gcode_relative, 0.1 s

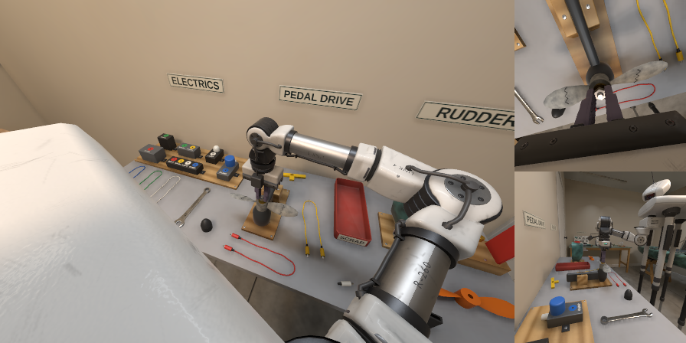R 548 319 154, 0 -1 -100, 26 -96 1, 16. Base. Camera 233 57 602, 57 51 -64, 67 -74 0

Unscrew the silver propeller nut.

G91 G1 X0.0 Y0.1 Z0.0 A-0.6 B0.0 C11.7 S11.2
